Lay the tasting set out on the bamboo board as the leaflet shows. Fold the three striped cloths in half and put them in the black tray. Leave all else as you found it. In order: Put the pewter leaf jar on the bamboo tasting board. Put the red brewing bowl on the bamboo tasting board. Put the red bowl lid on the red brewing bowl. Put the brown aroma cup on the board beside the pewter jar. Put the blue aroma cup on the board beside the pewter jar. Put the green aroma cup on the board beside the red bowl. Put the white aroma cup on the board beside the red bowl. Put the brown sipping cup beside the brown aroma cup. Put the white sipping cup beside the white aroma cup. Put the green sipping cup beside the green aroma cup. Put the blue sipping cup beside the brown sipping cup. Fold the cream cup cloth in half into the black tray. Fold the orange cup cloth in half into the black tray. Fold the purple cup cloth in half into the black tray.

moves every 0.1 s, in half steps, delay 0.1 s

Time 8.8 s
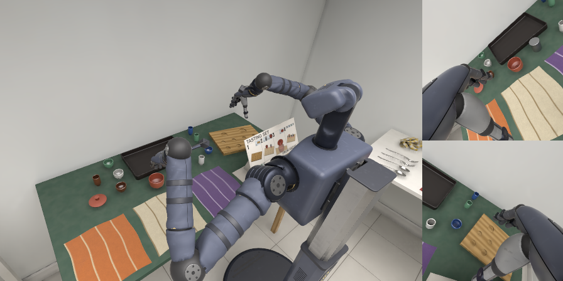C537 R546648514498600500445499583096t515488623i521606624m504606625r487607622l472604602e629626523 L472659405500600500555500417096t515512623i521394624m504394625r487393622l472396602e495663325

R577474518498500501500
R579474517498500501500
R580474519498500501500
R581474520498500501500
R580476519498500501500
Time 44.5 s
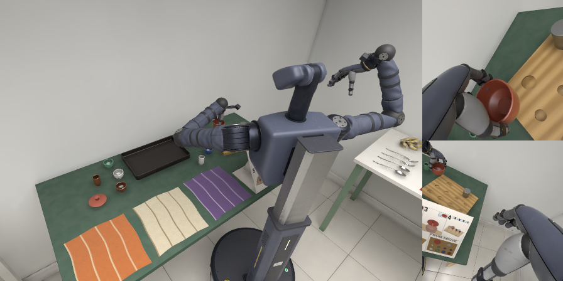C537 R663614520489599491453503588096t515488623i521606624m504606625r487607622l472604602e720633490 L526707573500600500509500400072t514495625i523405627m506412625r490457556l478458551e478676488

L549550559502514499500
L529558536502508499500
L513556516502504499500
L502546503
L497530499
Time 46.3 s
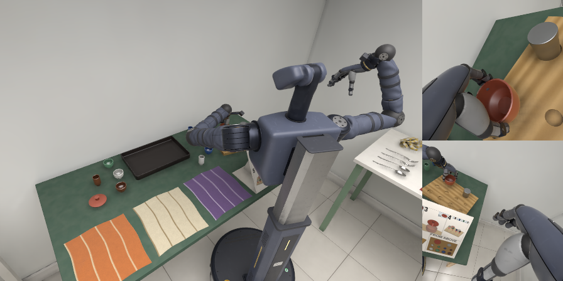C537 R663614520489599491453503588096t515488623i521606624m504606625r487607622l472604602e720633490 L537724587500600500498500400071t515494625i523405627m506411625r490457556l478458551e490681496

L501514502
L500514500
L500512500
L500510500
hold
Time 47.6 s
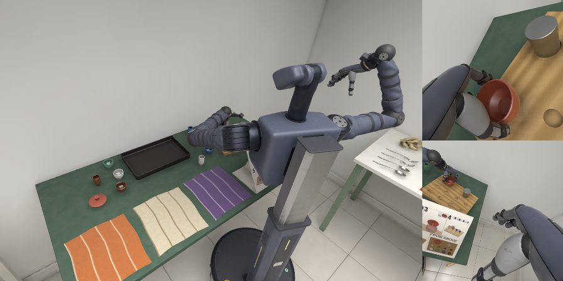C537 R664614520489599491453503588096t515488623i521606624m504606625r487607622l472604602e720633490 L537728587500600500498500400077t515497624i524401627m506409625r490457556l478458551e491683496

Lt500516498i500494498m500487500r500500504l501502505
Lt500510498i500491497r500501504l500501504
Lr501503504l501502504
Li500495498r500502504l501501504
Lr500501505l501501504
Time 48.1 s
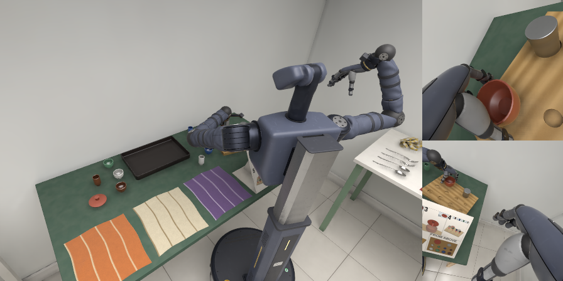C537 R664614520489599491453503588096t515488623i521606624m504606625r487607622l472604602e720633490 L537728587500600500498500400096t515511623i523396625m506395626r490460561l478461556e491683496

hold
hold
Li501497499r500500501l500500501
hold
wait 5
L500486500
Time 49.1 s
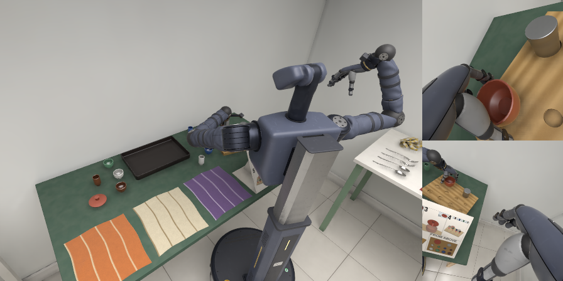C537 R664614520489599491453503588096t515488623i521606624m504606625r487607622l472604602e720633490 L537728587500600500498500400096t515511623i524397625m506395625r490460566l479461560e491683496

L500468500
L500450500
L499444498e489472512
L500462500
L500488500
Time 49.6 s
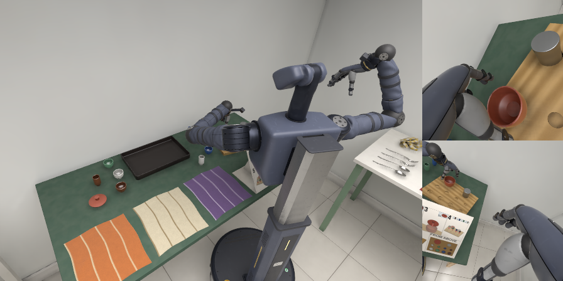C537 R664613520489599491453503588096t515488623i521606624m504606625r487607622l472604602e720633490 L537718587500600500498500400096t515511623i524397625m506395625r490460566l479461560e490679497

hold
hold
L492480491500498500500t500488502i500506500m500506500
L481460482500496500500t500482502i500511500m500511500
L459458460500490500500i500511500m500511500
L438466440498482501500t500489500i500510500m500512500
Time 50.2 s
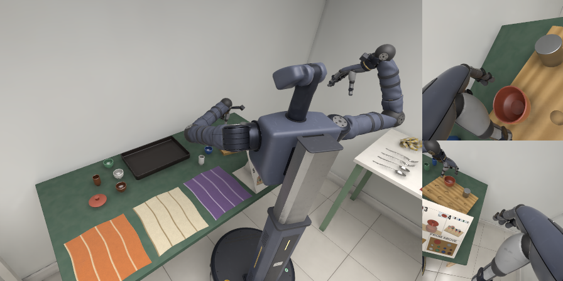C537 R664614520489599491453503588096t515488623i521606624m504606625r487607622l472604602e720633490 L535713586500600500499500400084t515501625i524404626m506401625r490460566l479461560e487677497

L427476431500480500500t500489500i500512500m500512500
L426488429500480500500t500495500i500511500m500512500
L426496429498478501500t500496500i500504500m500505500
L426498429497478499500t500498500i500504500m500505500e446488430
L425500427499478498500m500504500e446482426
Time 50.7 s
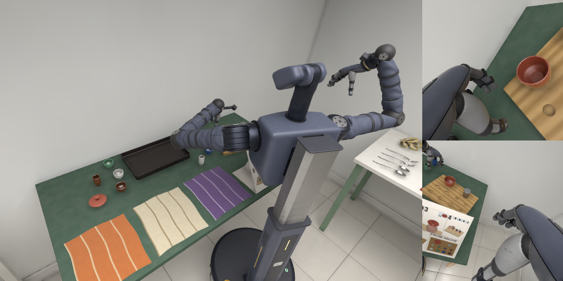C537 R663613520489599491453503588096t515488623i521606624m504606625r487607622l472604602e720633490 L517707567500600501518501402053t515487625i524420626m506419626r490460566l479461560e472676481

L425502427500478500500t500501500i500501500m500501500
L425500427498480501500t500495499i500503499m500503499r500500499l500500499
L425500427498480501500t500498500i500501500m500501500r500499500l501500500
L426500429500478500500t500495500i500503500m500503500r500500499
L426500429499478498500t500501500i500499500m500499500r500500501
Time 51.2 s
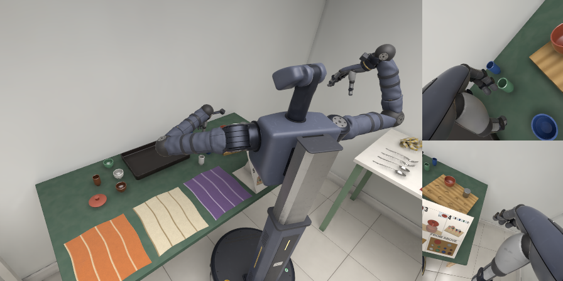C537 R663613520489599491453503588096t515488623i521606624m504606625r487607622l472604602e720633490 L496707547500600501537501407045t515483624i524423625m506423625r490460565l479461559e458670459

L426500429497480499500m500499500
L426500429498480501500
L426500429500480500500
L425500427500478500500
L425500427500478500500
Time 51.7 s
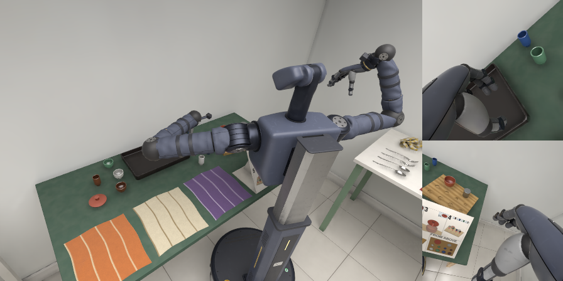C537 R663614520489599491453503588096t515488623i521606624m504606625r487607622l472604602e720633490 L475707528500600500555500416047t515484624i524422625m506422625r490460566l479461560e451654435

L426500429497480499500
L426500429497480499500
L424500430500478500500
L424500430500478500500e522422454
L424500430500478500500
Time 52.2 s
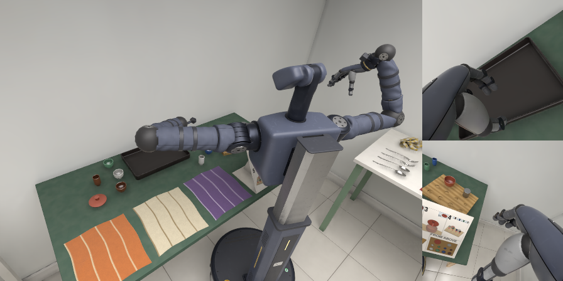C537 R663614520489599491453503588096t515488623i521606624m504606625r487607622l472604602e720633490 L455707508500600500571500430047t515484624i524422625m506422625r490460566l479461560e453628418

L424500430500478500500
L423500429498480501500
L424500430498480501500
L424500430500478500500
L424500430500478500500
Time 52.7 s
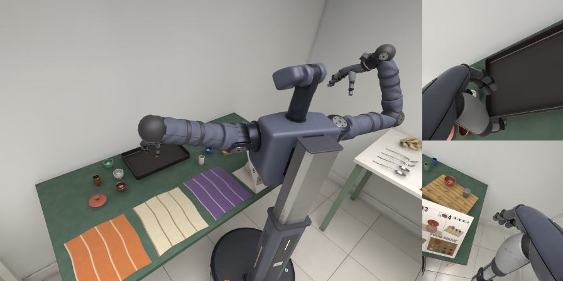C537 R663614520489599491453503588096t515488623i521606624m504606625r487607622l472604602e720633490 L434707489500600500584500445047t515484624i524422625m506422625r490460566l479461560e460612409

L423500429500480500500
L423500429498480501500
L424500430498478501500
L424500433500478500500
L424500433500478500500
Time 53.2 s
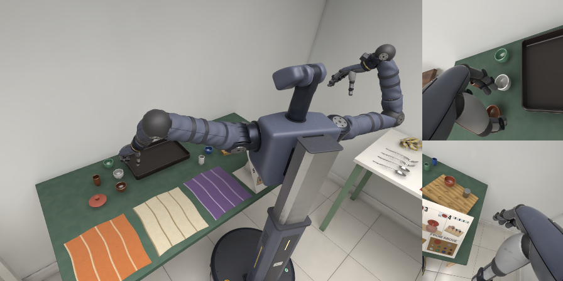C537 R663614520489599491453503588096t515488623i521606624m504606625r487607622l472604602e720633490 L413707469500600500593500463047t515484624i524422625m506422625r490460566l479461560e464606406

L424500430498478501500
L424500430500480500500
L424506430500480500500
L426514432498478501500
L431528436498480501500
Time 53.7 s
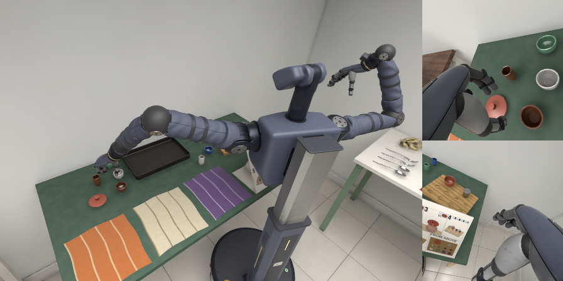C537 R664614520489599491453503588096t515488623i521606624m504606625r487607622l472604602e720633490 L392708450501600500598499483047t515484624i524422625m506422625r490460566l479461560e463605410

L438538443501484502500
L454546461501488502500
L473546477498492501500
L488538489
L495528496
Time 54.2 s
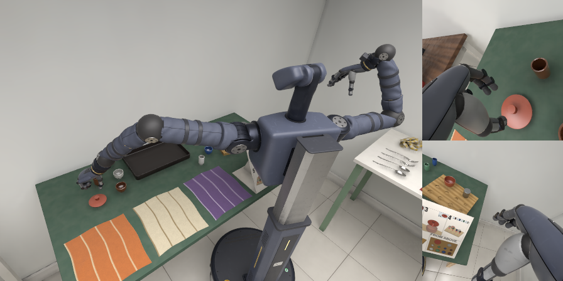C537 R663613520489599491453503588096t515488623i521606624m504606625r487607622l472604602e720633490 L377718437500600500600500497047t515484624i524422625m506422625r490460566l479461560e457616414

L499514498
hold
hold
hold
L501520502
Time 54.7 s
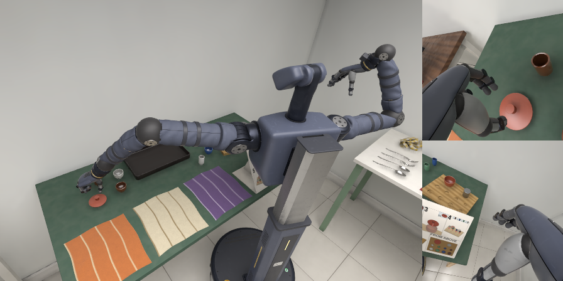C537 R663614520489599491453503588096t515488623i521606624m504606625r487607622l472604602e720633490 L377722436500600500600500497047t515484624i524422625m506422625r490460566l479461560e456619415

L504540502
L501550502
L498548501
L500542500
L501530502
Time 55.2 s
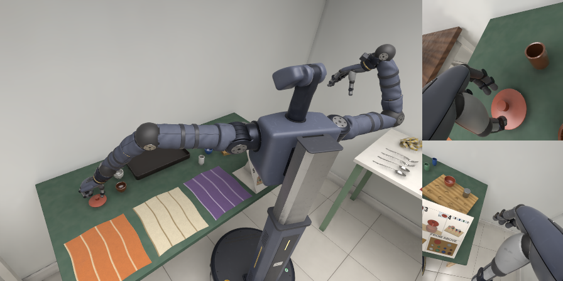C537 R663613520489599491453503588096t515488623i521606624m504606625r487607622l472604602e720633490 L377732437500600500600500497047t515484624i524422625m506422625r490460566l479461560e454627416

L500514500
hold
hold
hold
Lt500495500i500504500m500505500
hold
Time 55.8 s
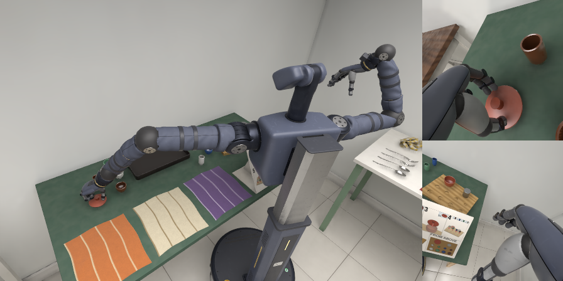C537 R663614520489599491453503588096t515488623i521606624m504606625r487607622l472604602e720633490 L377736437500600500600500497047t515484624i524422625m506422625r490460566l479461560e453630417

Lt500495500i500505500m500505500
Lt500496500i500504500m500505500
Lt500496500i500504500m500505500
Lt500496500i500504500m500505500
Lt500496500i500504500m500505500
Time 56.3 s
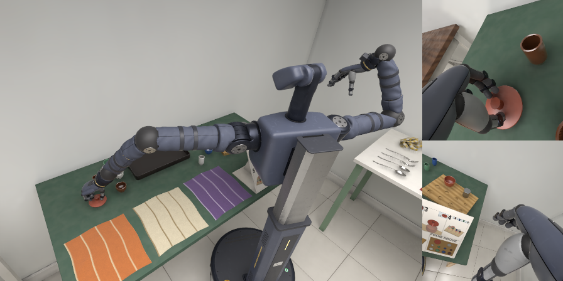C537 R663614520489599491453503588096t515488623i521606624m504606625r487607622l472604602e720633490 L377736437500600500600500497031t516477624i524430625m506431625r490460566l479461560e453630417

Lt499496500i500504500m500505500
Lt499496500i500504500m500505500
Lt500495500i500504500m500505500
Lt500495500i500504500m500505500
Lt500495500i500504500m500505500
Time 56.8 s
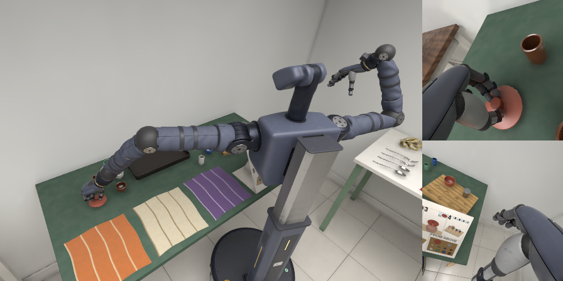C537 R663614520489599491453503588096t515488623i521606624m504606625r487607622l472604602e720633490 L377736437500600500600500497018t515471625i524436625m506439625r490460566l479461560e453630417

Lt500501500i500504500m500505500
Li500505500m500505500
Li500505500m500505500
Lt500498500i500501500
Lt501492498i499501499m500502498r500500499l500500499
Lt501486496i499504498m500503497r500500497l500500498
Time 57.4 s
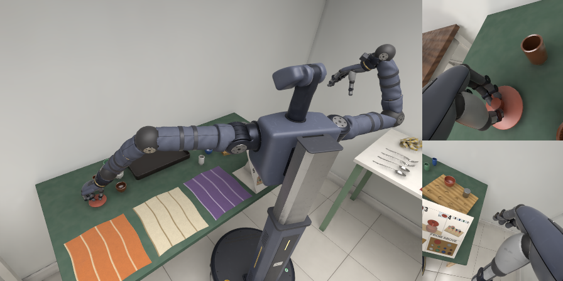C537 R663614520489599491453503588096t515488623i521606624m504606625r487607622l472604602e720633490 L377736437500600500600500497012t515471625i524442626m506446626r490460566l479461560e453630417

Lt501483495i499506497m500505496l500500497
Lt501488497i499506498m500505498r500500497l501500497
Lr500500497
Lr500500497l501499497
Lr500500497
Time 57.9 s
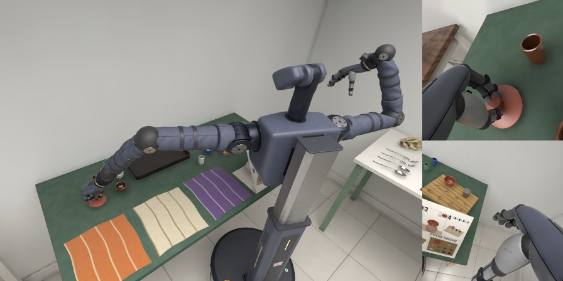C537 R663614520489599491453503588096t515488623i521606624m504606625r487607622l472604602e720633490 L377736437500600500600500497010t515468624i524441625m506446625r490460562l479461556e453630417

hold
Lr500499497l500500498
L500492500
L500478500
L500462500r499499498l500499499
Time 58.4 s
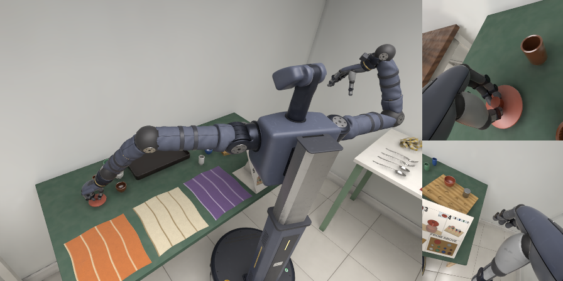C537 R663613520489599491453503588096t515488623i521606624m504606625r487607622l472604602e720633490 L377735437500600500600500497010t515468624i524441625m506446625r490459558l479460552e453629417

L503446501
L505428504t501487496i499507498m499506497r500499499
L513416508500502500500r500498499l500499499
L526414521502506499500
L544420538502512499500i498508497
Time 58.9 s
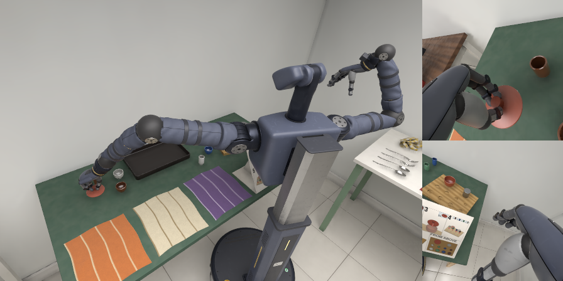C537 R663613520489599491453503588096t515488623i521606624m504606625r487607622l472604602e720633490 L379717438500600500600500496009t515467624i524441625m506447625r490457556l478459551e457616414

L558436550500516500500
L569456560500518500500
L575476565501520497500
L577488569501522497500
L577496569500522500500
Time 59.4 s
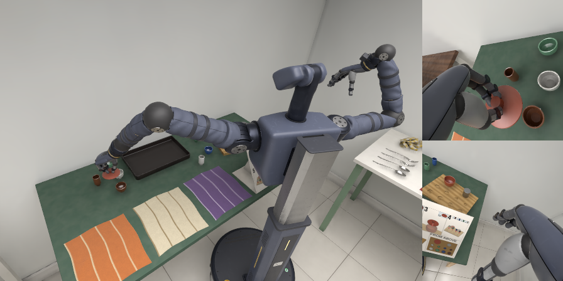C537 R664614520489599491453503588096t515488623i521606624m504606625r487607622l472604602e720633490 L396704454500600500598500479008t515467624i524441625m506447624r490457556l478459551e464602410

L579500568500520500500
L579500568502520499500
L578500570502522499500m500503498
L578500570499522498500
L577500569499520498500
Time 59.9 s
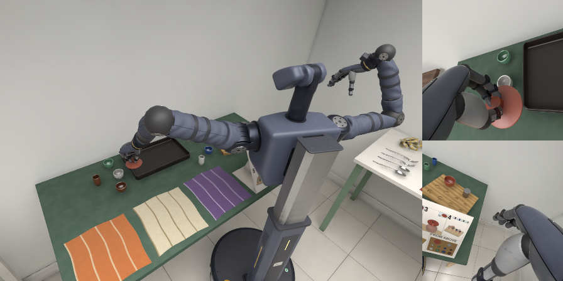C537 R664614520489599491453503588096t515488623i521606624m504606625r487607622l472604602e720633490 L418703473500600500592500460008t515467624i524441625m506447624r490457556l478459551e466603406

L576502567500520500500
L579500568502522499500
L579500568502522499500
L577500569500522500500
L576500570500520500500
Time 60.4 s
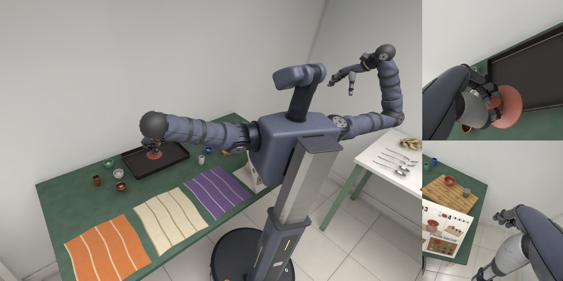C537 R663613520489599491453503588096t515488623i521606624m504606625r487607622l472604602e720633490 L440703491500600500582500443008t515467624i524441625m506447624r490457556l478459551e461609409

L576500570502520499500
L576500570502522499500
L576500570500522500500
L577500571500520500500
L577500571500520500500
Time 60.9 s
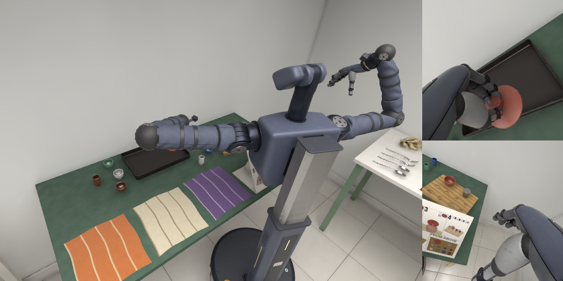C537 R663613520489599491453503588096t515488623i521606624m504606625r487607622l472604602e720633490 L461703511500600500569500427008t515467624i524441625m506447624r490457556l478459551e453627418

L575500573500522500500
L573500574502522499500
L575500573502520499500
L574498571500520500500i498509497m500503499
L575500573500520500500
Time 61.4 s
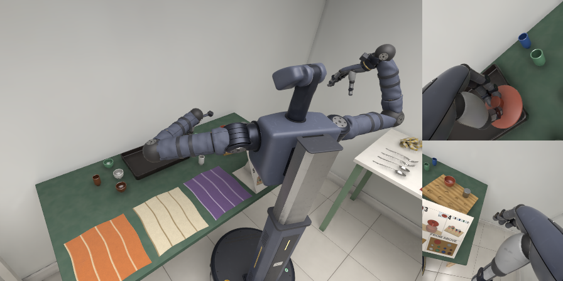C537 R663613520489599491453503588096t515488623i521606624m504606625r487607622l472604602e720633490 L481703531500600500553500415008t515467624i524441625m506447624r490457556l478459551e452659437

L573500574500520500500
L573500574500522500500e536542589
L572500572501522502500e539530587
L572498572503520501500e544528584
L574498571502520499500e545520581
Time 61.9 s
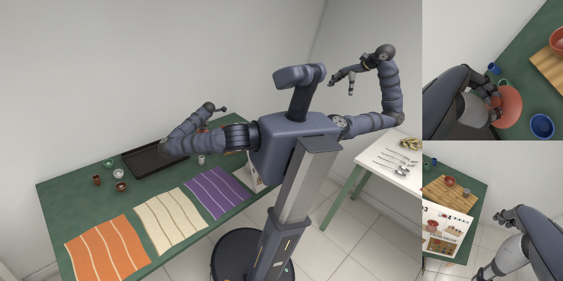C537 R663614520489599491453503588096t515488623i521606624m504606625r487607622l472604602e720633490 L502704551500600500535500406008t515467624i524441625m506447625r490457556l478459551e462674463

L575500573500522500500
L573500574500522500500
L572502572502520499500
L572504572502520499500
L571510570502520499500
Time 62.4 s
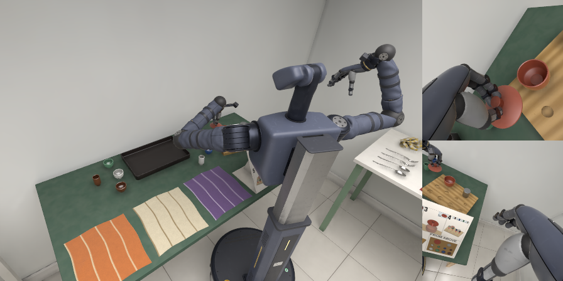C537 R664614520489599491453503588096t515488623i521606624m504606625r487607622l472604602e720633490 L522704571500600499516499401008t515467624i524441625m506447625r490457556l478459551e476678485

L569518567503520501500
L556530554503516501500
L536540536502510499500m500502499
L517542518
L503536505502502499500
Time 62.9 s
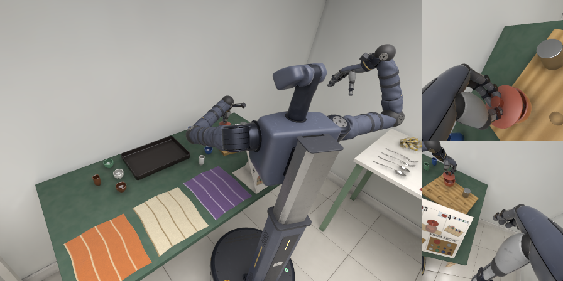C537 R664614520489599491453503588096t515488623i521606624m504606625r487607622l472604602e720633490 L537711586500600499501499400008t515467624i524441625m506447625r490457556l478459551e490679497

L500522500
hold
hold
hold
L498504504503500498500
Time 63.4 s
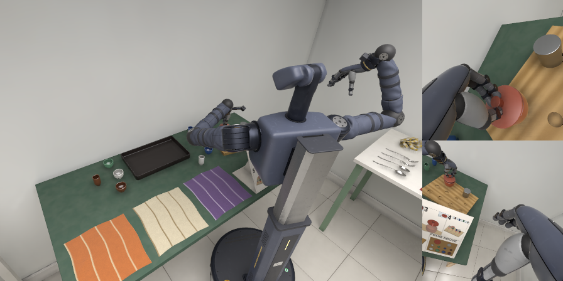C537 R664614520489599491453503588096t515488623i521606624m504606625r487607622l472604602e720633490 L537715586500600500500500400008t515467624i524441625m506447625r490457556l478459551e491681497

L497510507506500498500e494500494
L498514504
L498512501502500499500
L500512500
L500510500
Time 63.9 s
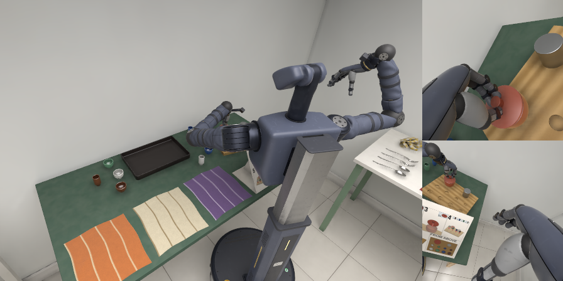C537 R663614520489599491453503588096t515488623i521606624m504606625r487607622l472604602e720633490 L537718587501600503500503400008t515467624i524441625m506447625r490457556l478459551e491682496

hold
hold
hold
L500500500t500494498i499505498m500501500
Lt500501500i500501500m500501500
Lt500502500i500498500m500498500
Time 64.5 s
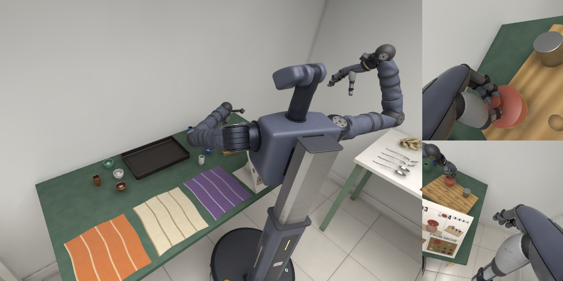C537 R664614520489599491453503588096t515488623i521606624m504606625r487607622l472604602e720633490 L537720587501600503500503400009t515467624i524441625m506447625r490457556l478459551e491683495

Lt500502500i500497500m500497500
Lt500503500i500496500m500495500
Lt500507500i500493500m500487500r500501502l500501501
Lt500515500i500486500m500480500r500504504l500502505
Lt500512500i500487500m500482501r500501505l500501504
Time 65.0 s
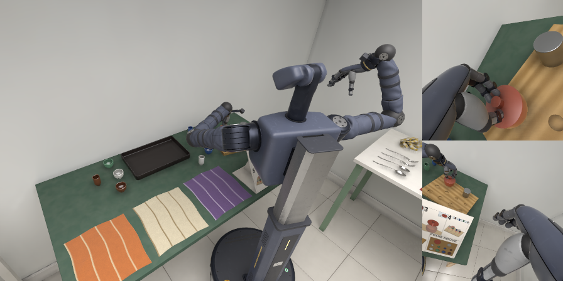C537 R664614520489599491453503588096t515488623i521606624m504606625r487607622l472604602e720633490 L537720587501600503500503400024t515474624i524433626m506437625r490458557l478459551e491683495

Lr500501503
Lr500499504l501501504
Lm501499500l501501504
Lr500499503
Lr500500502l500500502
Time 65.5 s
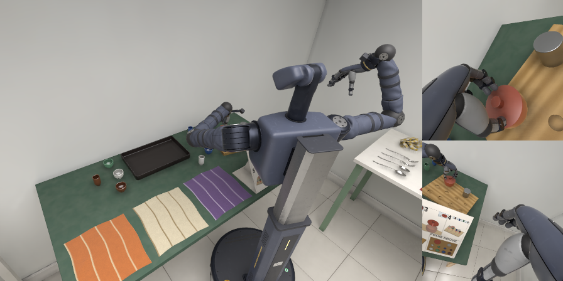C537 R664614520489599491453503588096t515488623i521606624m504606625r487607622l472604602e720633490 L537720587501600503500503400047t515485624i524422626m506422626r490459564l479461559e491683495

hold
Lr500501501
Lr500501501
hold
L500492500t500503500i500496500m500496500
L500478500
L495464496500498500500
L488452489500496500500
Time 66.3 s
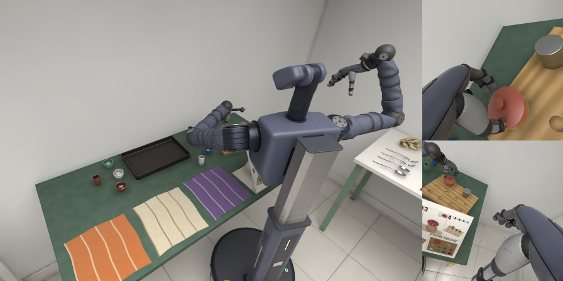C537 R664614520489599491453503588096t515488623i521606624m504606625r487607622l472604602e720633490 L537716587501600503501503400053t514487624i524419626m507419626r490460566l478461560e491682496

L471452474500492500500
L447462456500486500500
L429478441499484498500
L422488434497482499500
L420494431498480501500
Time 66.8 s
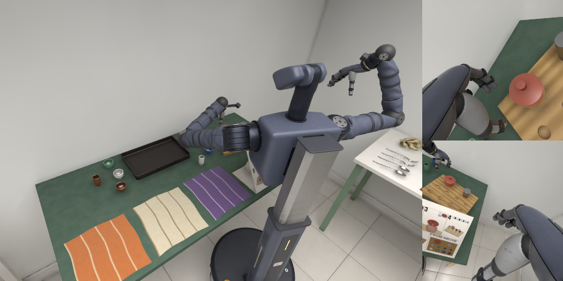C537 R664614520489599491453503588096t515488623i521606624m504606625r487607622l472604602e720633490 L524707577501600504512503401054t514487624i524419626m507418626r490460566l478461560e481680489

L420498431498478501500e442490431
L420500431497480499500
L419500434499480498500
L418502432499480498500
L418502432497480499500
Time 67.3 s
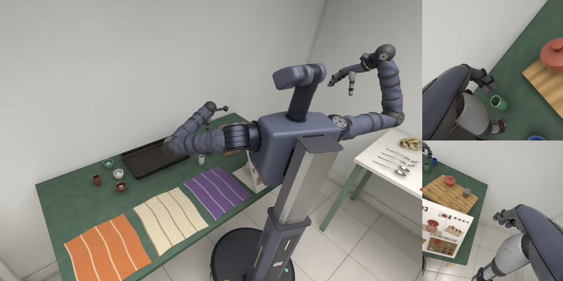C537 R664614520489599491453503588096t515488623i521606624m504606625r487607622l472604602e720633490 L502706558501600504531503405054t514487624i524419626m507418626r490460566l478461560e466677469

L421500432498480501500
L421500432498480501500
L421500432498480501500
L419500434499480498500e469432417
L418500432499480498500
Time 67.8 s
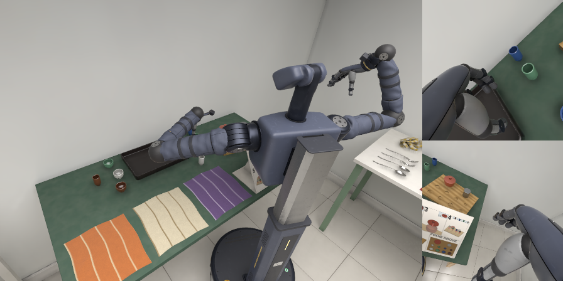C537 R663614520489599491453503588096t515488623i521606624m504606625r487607622l472604602e720633490 L480706539500600503549502413054t514487624i524419626m507418626r490460566l478461560e455668446

L418500432498480501500
L419500434498480501500
L419498436499480498500
L417500437499480498500
L416500439498478501500
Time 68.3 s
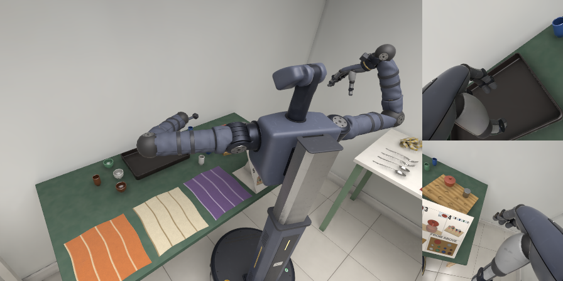C537 R663614520489599491453503588096t515488623i521606624m504606625r487607622l472604602e720633490 L457706521500600502565501424054t514487624i524419626m507418626r490460566l478461560e451643426

L414500440498478501500
L412500441500480500500
L412500441500480500500
L412500444500480500500
L412500444500480500500
